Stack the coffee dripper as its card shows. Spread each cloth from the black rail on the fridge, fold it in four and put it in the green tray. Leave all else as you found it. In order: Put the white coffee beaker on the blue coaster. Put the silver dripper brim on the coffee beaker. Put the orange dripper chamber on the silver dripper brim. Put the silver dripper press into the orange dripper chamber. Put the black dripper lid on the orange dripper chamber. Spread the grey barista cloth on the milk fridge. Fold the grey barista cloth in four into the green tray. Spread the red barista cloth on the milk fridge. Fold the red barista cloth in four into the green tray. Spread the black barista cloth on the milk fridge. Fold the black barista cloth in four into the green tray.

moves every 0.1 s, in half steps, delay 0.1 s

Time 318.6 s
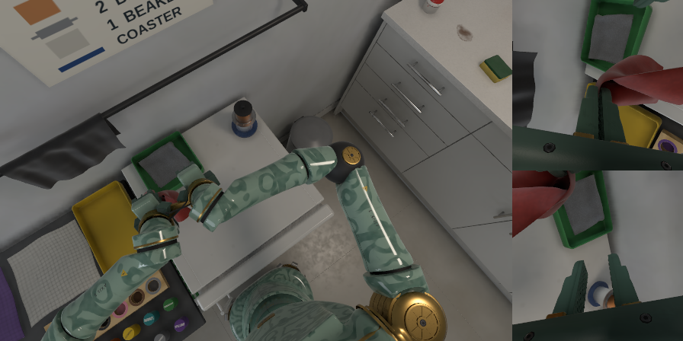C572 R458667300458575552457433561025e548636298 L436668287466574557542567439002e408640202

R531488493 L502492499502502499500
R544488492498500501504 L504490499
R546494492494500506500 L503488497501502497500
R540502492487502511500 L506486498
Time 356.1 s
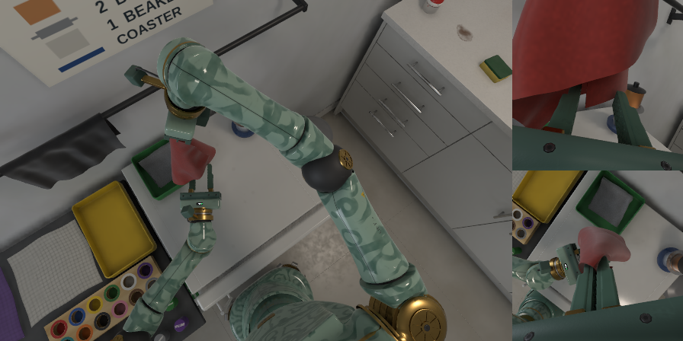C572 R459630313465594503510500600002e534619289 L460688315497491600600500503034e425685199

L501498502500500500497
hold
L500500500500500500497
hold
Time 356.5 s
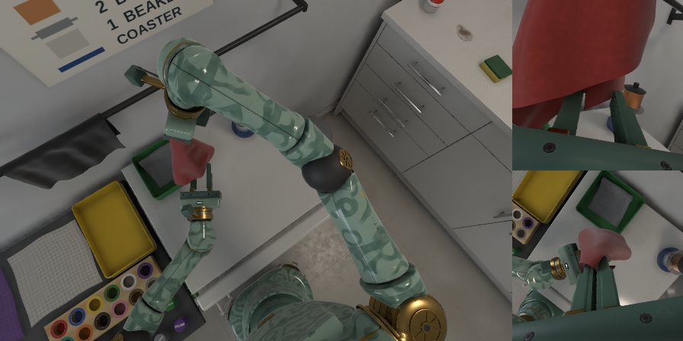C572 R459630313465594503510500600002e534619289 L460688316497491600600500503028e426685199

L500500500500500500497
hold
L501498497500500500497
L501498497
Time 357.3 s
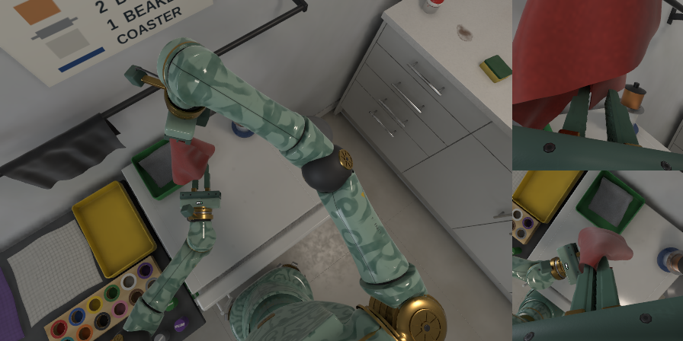C572 R459630313465594503510500600002e534619289 L460688316497491600600500503016e426685199

L502498499502500499497
hold
L501498497500500500497
hold
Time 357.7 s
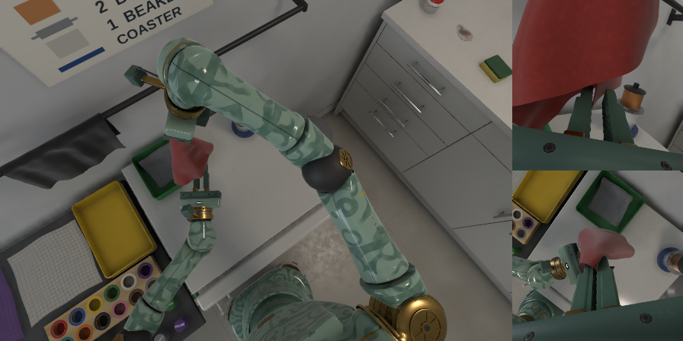C572 R459630313465594503510500600002e534619289 L460688316497491600600500503010e426685199

L500500500500500500497
hold
L500498500500500500497
hold
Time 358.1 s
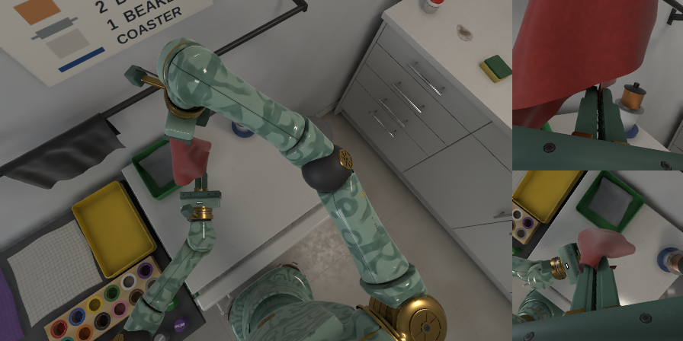C572 R459630313465594503510500600002e534619289 L460688316497491600600500503002e426685199

hold
hold
hold
L501500497500500500506
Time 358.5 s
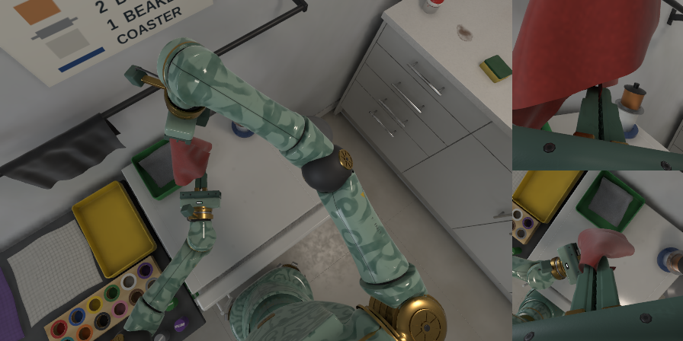C572 R459630313465594503510500600002e534619289 L460688316497491600600500503002e426685199

hold
hold
L500498500
hold
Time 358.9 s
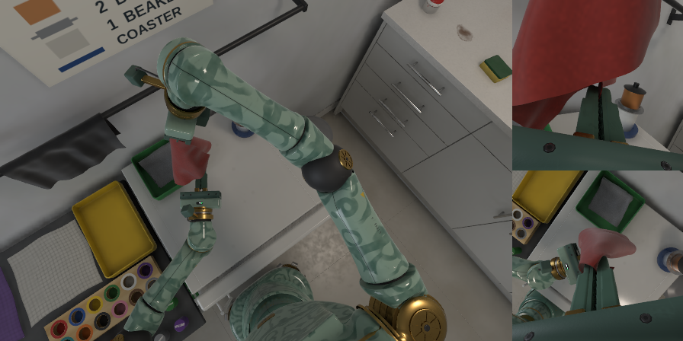C572 R459630313465594503510500600002e534619289 L460688316497491600600500503002e426685199

hold
hold
hold
hold
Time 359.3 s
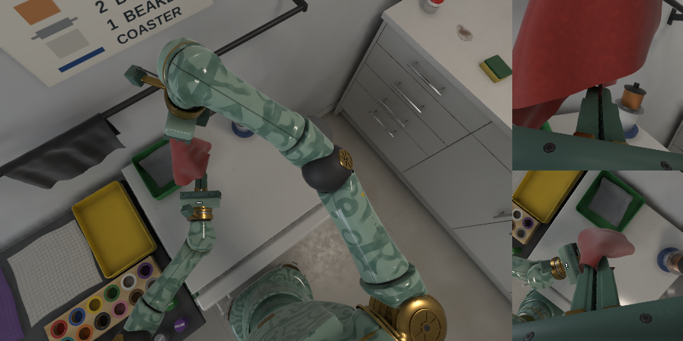C572 R459630313465594503510500600002e534619289 L460688316497491600600500503002e426685199

hold
hold
hold
hold
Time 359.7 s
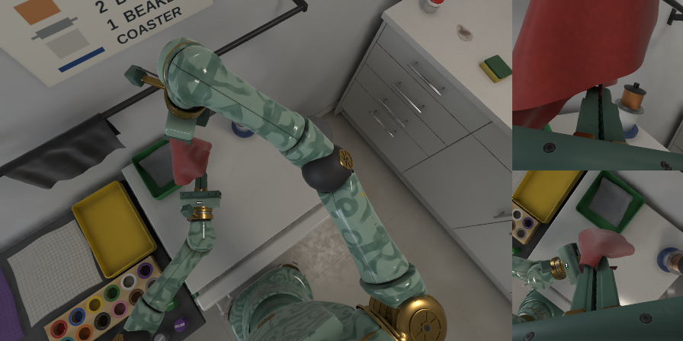C572 R459630313465594503510500600002e534619289 L460688316497491600600500503002e426685199

hold
hold
hold
hold
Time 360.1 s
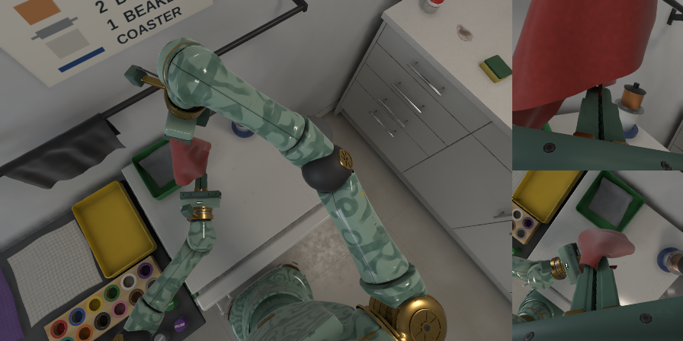C572 R459630313465594503510500600002e534619289 L460688316497491600600500503002e426685199

hold
hold
hold
hold
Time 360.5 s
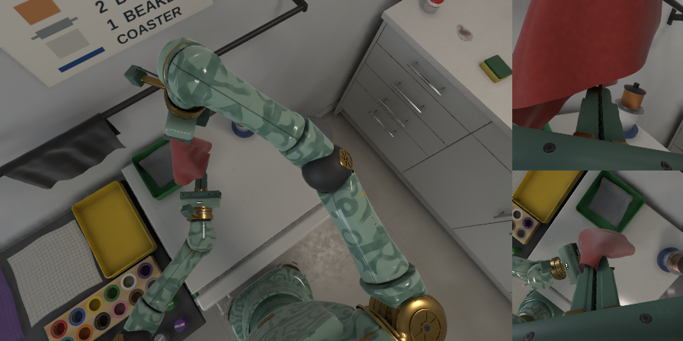C572 R459630313465594503510500600002e534619289 L460688316497491600600500503002e426685199

hold
hold
hold
R502498499500504500500 L503498497
R504500499499508498500 L504498492498498501500
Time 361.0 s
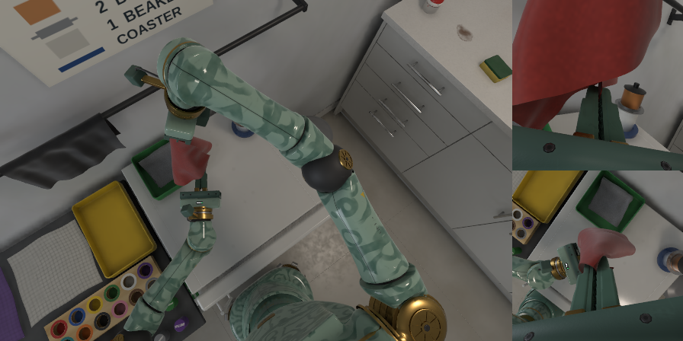C572 R459630313466594504512500599002e534619289 L460688316497491600600500503002e426685199

R506500498499514498500 L505496490498496501500
R506500498499520498500 L508494487498496501500
R506500498499524498500 L510494486496496499500
R508500497499524496500 L509494484496494499500
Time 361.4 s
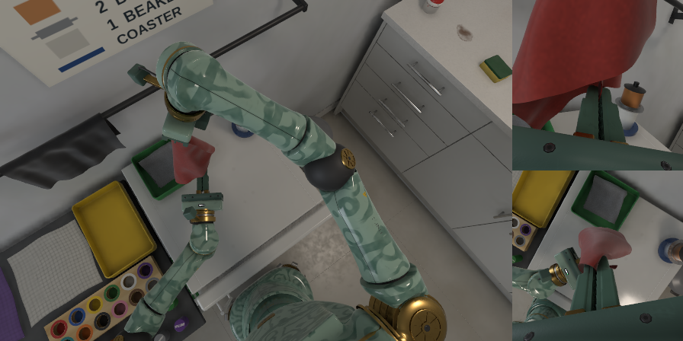C572 R460630313468594508525500597002e535619290 L462687313494493600600500506002e425686198

R508500497499526496500 L507494485497494499500e499500498
R508500497499526498500 L507494485497494499500
R508502497499526498500 L506494483497494499500
R508502497499526496500 L506494483497496499500
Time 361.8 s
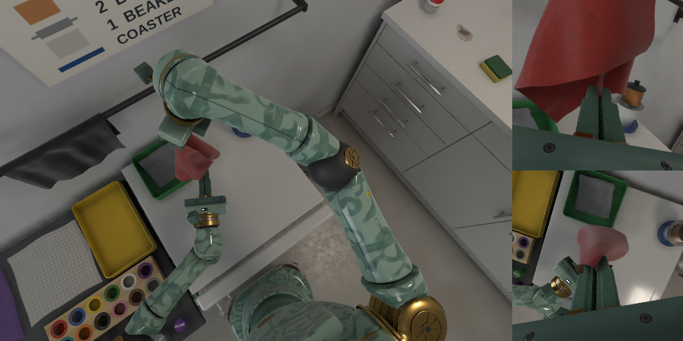C572 R462631312472595513544500590002e537617290 L463686310489496599599499511002e426687197

R508500497499526496500 L506494483497496497500
R508500497499526498500 L506494483499494496500
R508502497499526498500 L506496483499494498500
R508500499497526499500 L505496483499494496500
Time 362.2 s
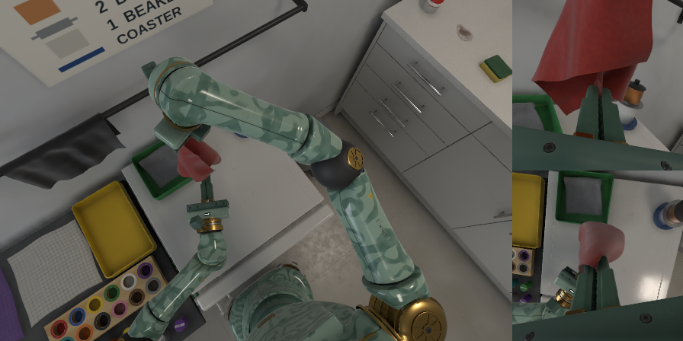C572 R463632312477596517561500579002e538615289 L464685306486498599599498514002e426689196

R508500497497526497500 L503494484499494496500
R508502497499526496500 L505496483499494496500
R508500497499526498500 L505498483499496496500
R508500499497526499500 L503496484499496496500e501504497
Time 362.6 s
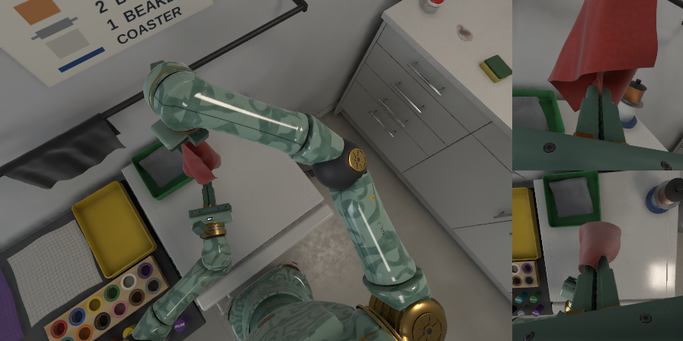C572 R465632312483597520578500563002e538612288 L465684302481500598598494519002e428691194

R509502501497524497500 L504494482499494496500
R507502502495524498500 L502496482499494496500
R507500502496526499500 L503496484499494496500
R506500500496526499500 L505496483499494496500
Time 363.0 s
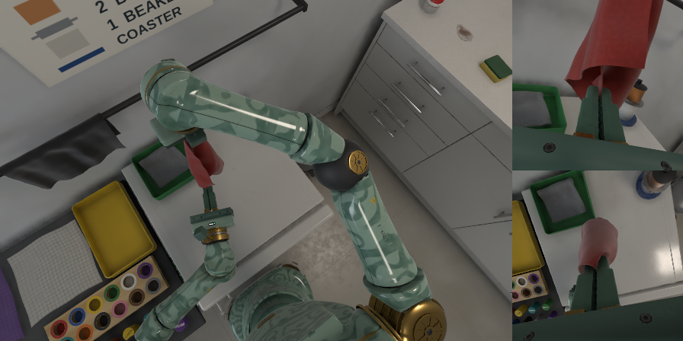C572 R467633313489598519589501546002e537610287 L466684298477502597597492523002e429693193

R507500502496526499500 L504496482498496494500
R509500501495526498500 L504496482498496494500
R509500501495524498500 L502496482499494496500
R507502502497526499500 L503496484499494496500
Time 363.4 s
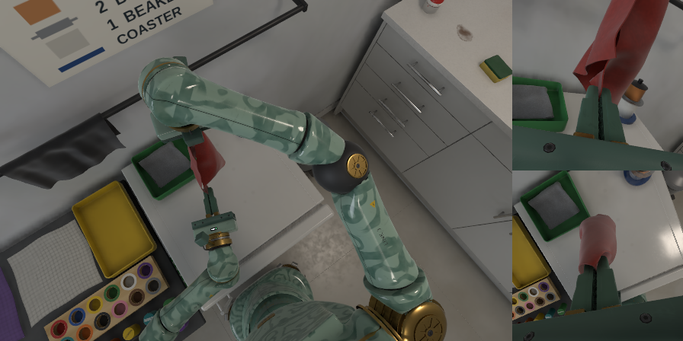C572 R468633313493598517595501530002e536607286 L466683295474504597596489526002e431696191

R507502502497526499500 L505496483499494496500
R507500502496524499500 L504496482499494496500
R506500500495526498500 L504496482499496496500e508506497
R506502500495526498500 L505496483499496496500
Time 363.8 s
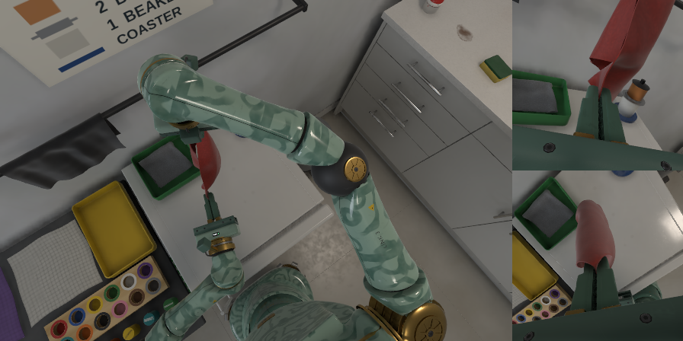C572 R470634314498599515599501511002e535606284 L467682291471506595594486530002e433698190

R507500502496524499500 L503496484499494496500
R507500502496522499500 L503496486499494496500
R506500500497518499500 L504496488499496496500
R504500499497516499500 L502498489
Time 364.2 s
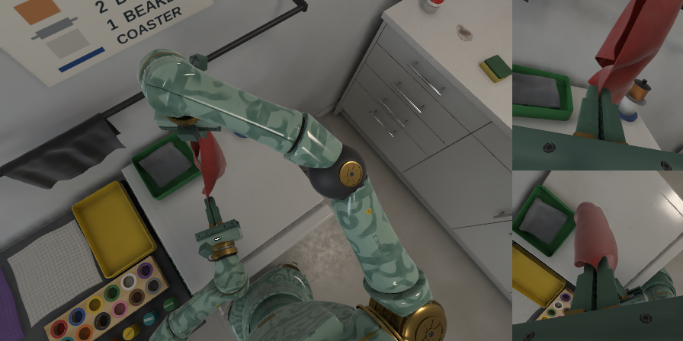C572 R471634314500599512600500494002e534605283 L468682288468508594593484533002e436700189

R504500499497512499500 L501498491499498498500
R502500499500508500500 L500498494
R503500501500504500500 L501498497500498500500
hold
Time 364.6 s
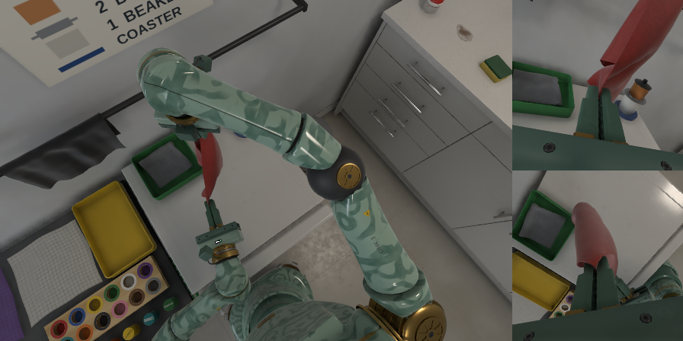C572 R471634314502599511599500487002e533605282 L468682287467509594592483534002e437701189

hold
R499498498
hold
hold
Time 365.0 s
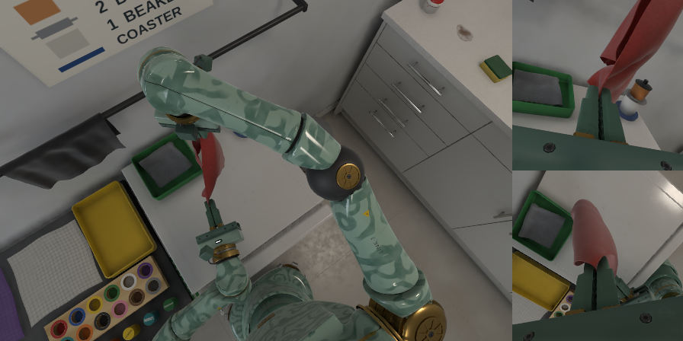C572 R471634314502599510599500487002e533605282 L468682287466509594592483535002e437701189

hold
hold
hold
hold
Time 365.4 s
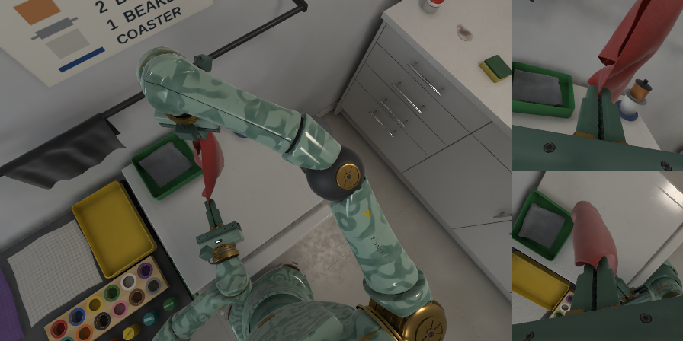C572 R471634314502599510599500487002e533605282 L468682287467509594592483535002e437701189

hold
hold
hold
hold
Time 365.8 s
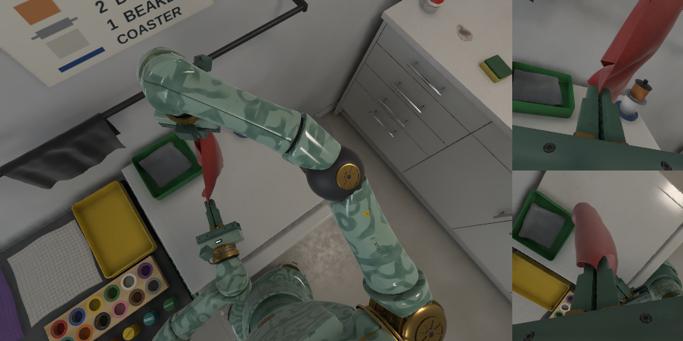C572 R471634314502599510599500487002e533605282 L468682287467509594592483535002e437701189

hold
hold
hold
hold
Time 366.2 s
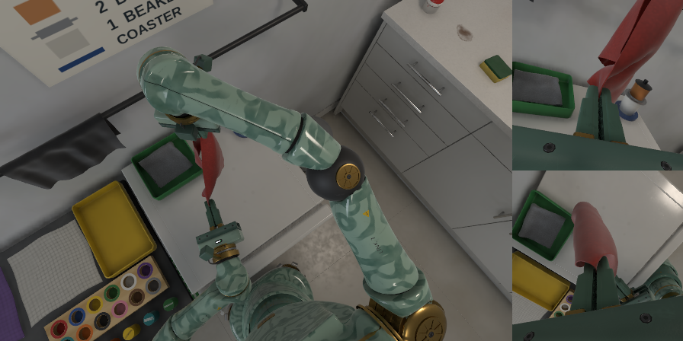C572 R471634314502599510599500487002e533605282 L468682287467509594592483535002e437701189

hold
hold
hold
hold
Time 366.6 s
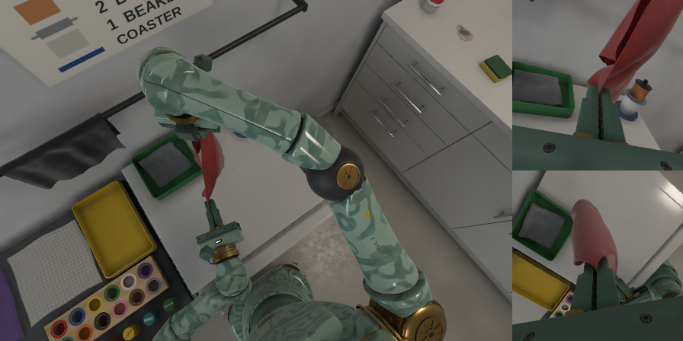C572 R471634314502599510599500487002e533605282 L468682287467509594592483535002e437701189

hold
hold
hold
hold
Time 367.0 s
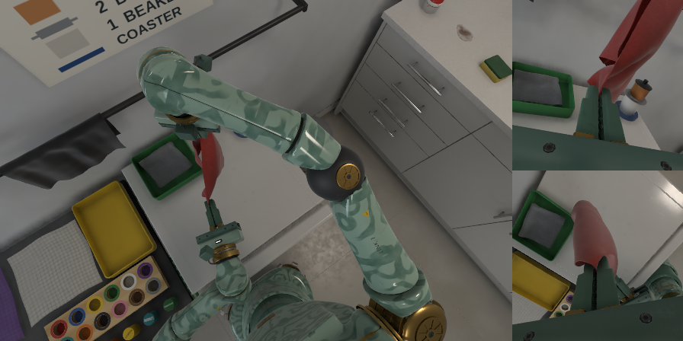C572 R471634314502599510599500487002e533605282 L468682287467509594592483535002e437701189

hold
hold
hold
hold
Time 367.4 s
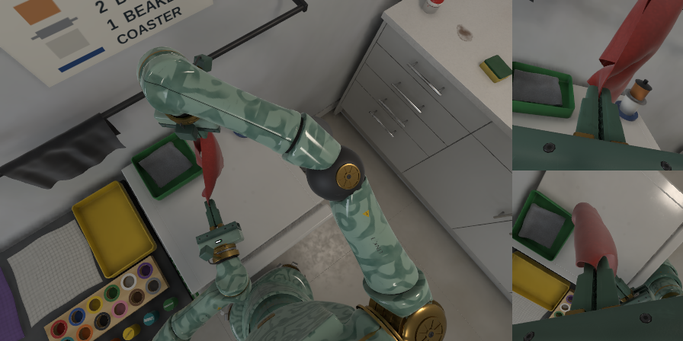C572 R471634314502599510599500487002e533605282 L468682287467509594592483535002e437701189

R502500499501500502500 L499498496499502503500
R501502502500498506500 L494494496494502506500
R501506504499496509500 L490490495491504510500
R501508504500496511500 L487490494488506513500
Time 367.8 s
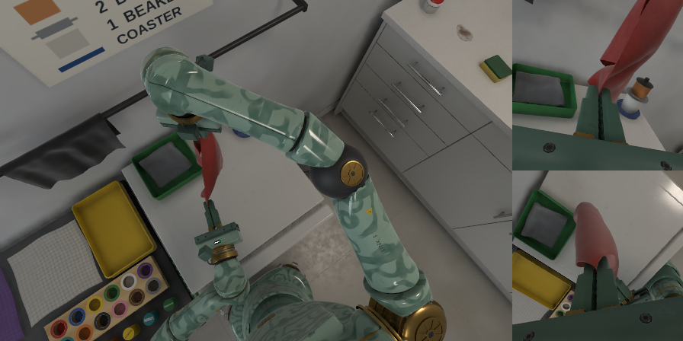C572 R471635315498599510599504489002e536605284 L467680286468511594594489533002e435700189

R501510504500496513500 L485488493487506516500e472480504
R501508504499494515500 L482486492485506518500e470476506
R502508506499494515500 L482486492483506519500e472476504
R502510506499494515500 L482486492483506517500
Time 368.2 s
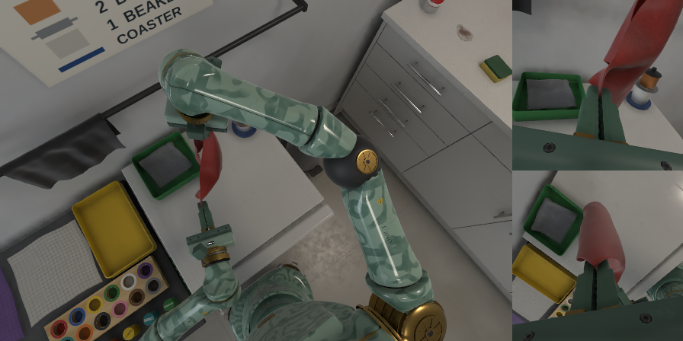C572 R471637316487599510599514493002e543608289 L463678284471518594596505529002e428695189

R501510504499492515500e530528523 L482486492483508517500
R501508504498492513500 L482486492483508519500
R501508504498494513500 L479484490483506519500
R501508504501494515500 L481486490483506517500
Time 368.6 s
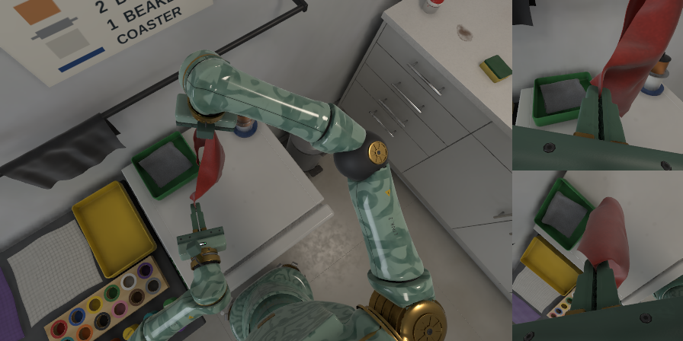C572 R472639317476597508597524499002e549614294 L459675283473526593595521522002e423690190

R502510506501494515500 L482486492483506519500
R502510506499494515500 L482486492485506518500
R501508504499492515500 L482486492485508516500e474470505
R501508504499492515500 L481484490483508519500
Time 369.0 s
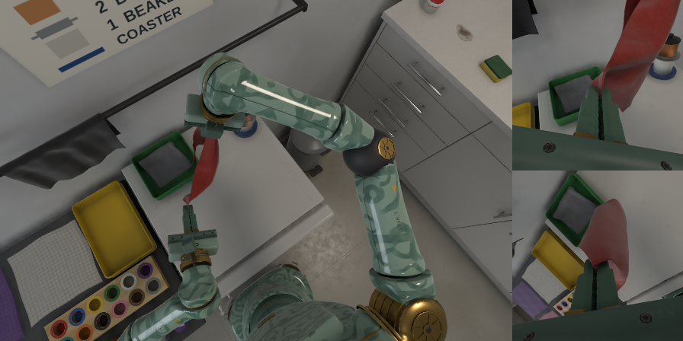C572 R472642318465593507594535504002e555619297 L455672281474534590592536513002e418684191

R501510504498492513500 L479486490483506519500
R503510503500492513500 L480486492483506517500
R503514501500490513500 L478488493483508519500
R500514500500490511500 L480490497485508518500
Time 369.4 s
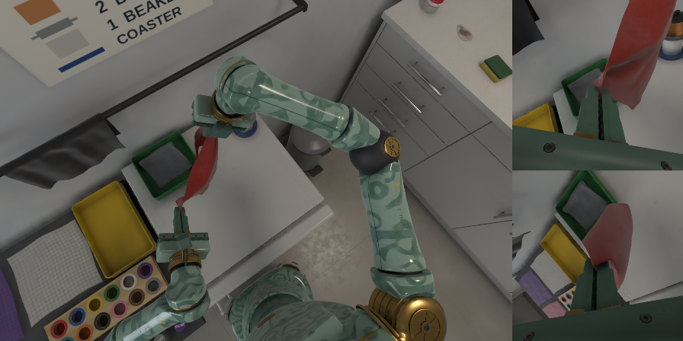C572 R472644319455589504589544510002e560625299 L450669279473542587586551502002e414678191

R500516500497490510500 L479492501485506516500
R502516499500488511500 L476494504483506517500
R503518501500486511500 L477494506483506519500
R502516499497486510500 L479494506483506519500
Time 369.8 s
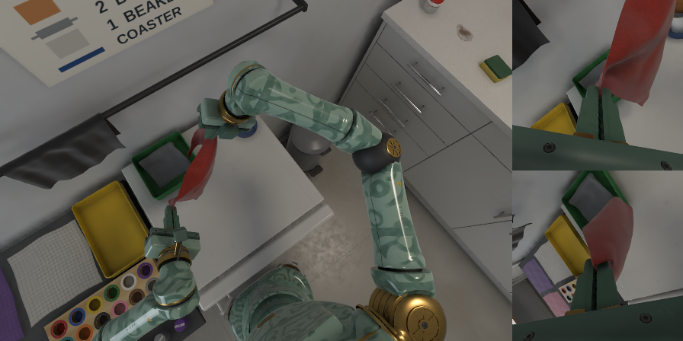C572 R472648319448586499584551518002e564631300 L445668280471549583578561491002e411672193

R502516499497488510500 L479494506483508519500
R502518499499488509500 L474494505485508518500
R500516500500488511500 L476494504485508518500
R500516500500488511500 L477496506483506519500
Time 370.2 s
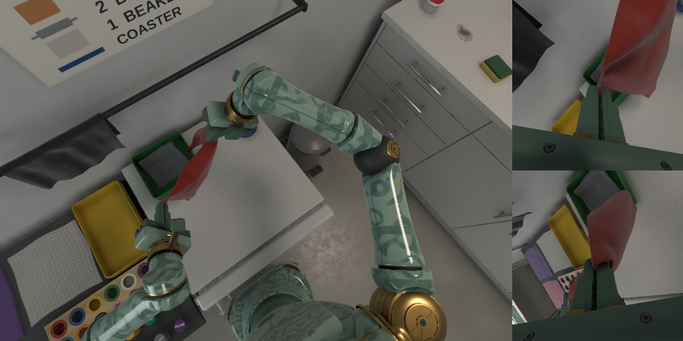C572 R472652320443582493578557525002e566636301 L440667281469554578568570479002e408666194

R502518499499488509500 L477494506483506519500
R504518499499488509500 L477494506485508516500
R502516499497486510500 L474494505485508516500
R501516497499486509500 L476494504485506518500
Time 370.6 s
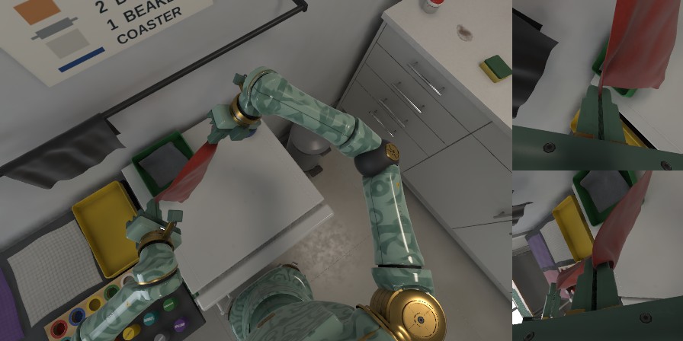C572 R473656320438577486571563531002e568641301 L434666283465559572557575466002e407661195

R502516499500488511500 L476494504483506519500
R502514499500488511500 L479494506483506519500
R502516499499488509500 L481494505485506516500
R502514499498490507500 L481494505488506513500
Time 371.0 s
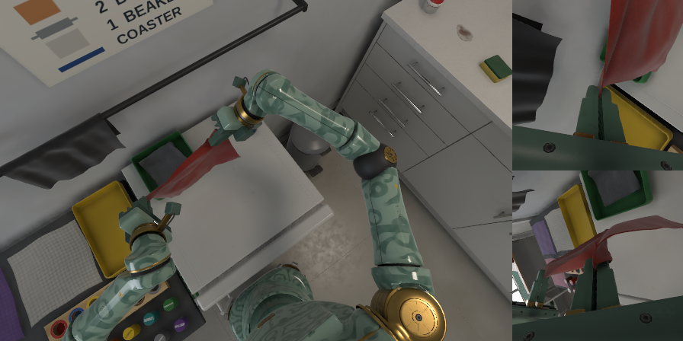C572 R473660320434572479563568537002e569646301 L429665284460563566545577454002e407657197

R502510499499492504500 L484494504491504512500
R502508499499494504500 L487496500493504509500
R502504499499496504500 L491498499494502506500
R502502499 L494498500496500506500
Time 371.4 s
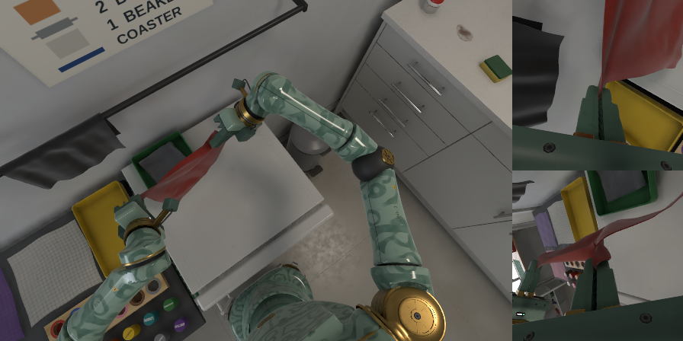C572 R473662320433570475558571540002e569649301 L426664285458564564538576448002e407655197

hold
R503500501
hold
hold
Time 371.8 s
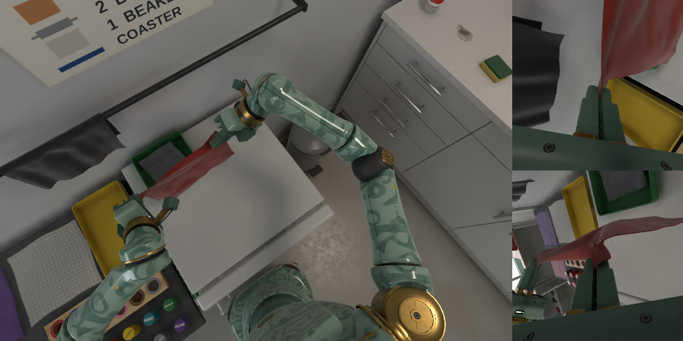C572 R473662320432569475558571540002e570649301 L426664285457564563537577447002e407654198

hold
hold
hold
hold
